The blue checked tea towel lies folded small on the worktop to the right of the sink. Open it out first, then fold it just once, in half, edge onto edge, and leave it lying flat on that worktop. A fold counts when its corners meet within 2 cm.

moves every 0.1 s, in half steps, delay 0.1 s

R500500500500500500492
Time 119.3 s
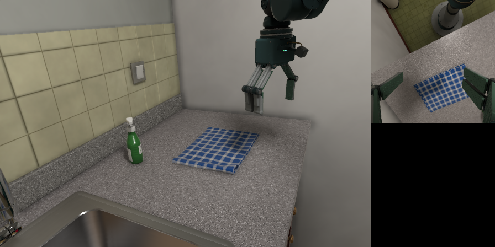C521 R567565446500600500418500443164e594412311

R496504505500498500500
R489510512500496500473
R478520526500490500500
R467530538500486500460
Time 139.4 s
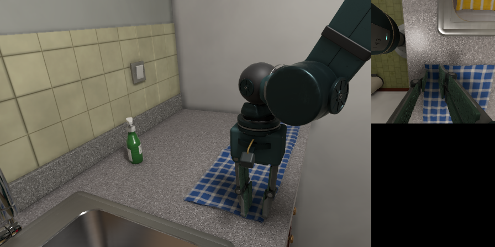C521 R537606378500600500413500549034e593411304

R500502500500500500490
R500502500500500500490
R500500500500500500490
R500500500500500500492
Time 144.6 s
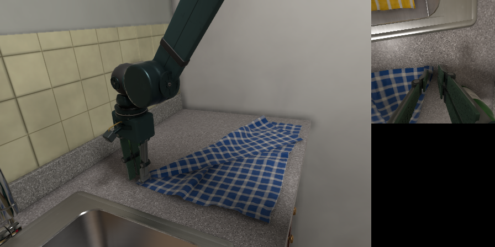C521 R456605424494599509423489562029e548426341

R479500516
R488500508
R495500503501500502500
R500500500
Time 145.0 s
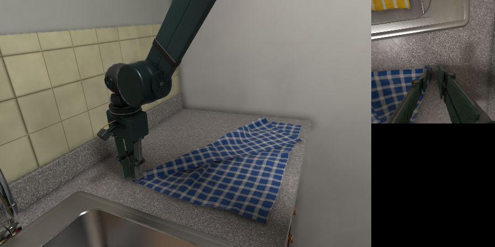C521 R452605426494599509422490562029e545428343

hold
hold
R500484500
R503466501
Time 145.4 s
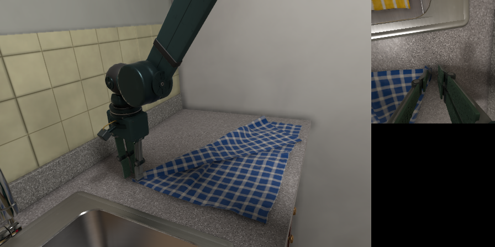C521 R452604426494599510423489562030e545428343

R518448505
R537442514
R566452522
R589470531
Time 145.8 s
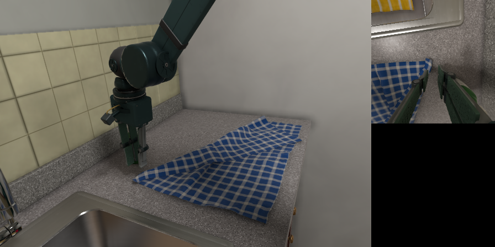C521 R458593428494599509423489562029e552424338

R599480536
R601482535
R601482535
R601482535
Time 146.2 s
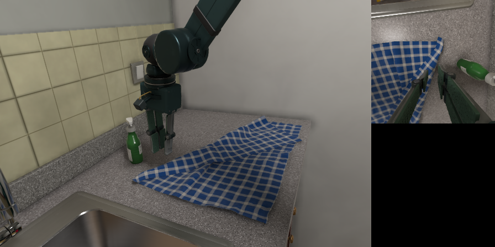C521 R479588436492599509423488562029e565419335

R601482535
R601480535
R601482535
R601482535
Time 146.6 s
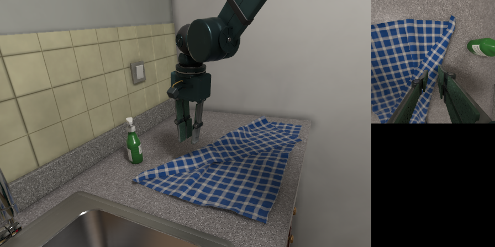C521 R501584444492599509423488562029e575417331

R601482535
R601484535502502496505
R603490534500508496500
R603496531498512494513
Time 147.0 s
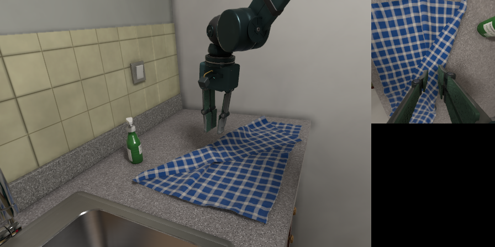C521 R524580451491599509423488563029e583415328

R603502531498518494500
R604506528498524494520
R605510527496524493500
R604510526496524493508
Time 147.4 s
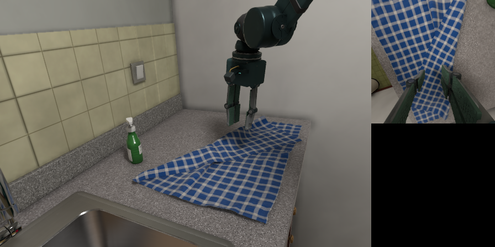C521 R546580458494600507433490574051e587415330

R604512528496526493500
R605512527496526493509
R607512529496524493500
R605510527496524493508
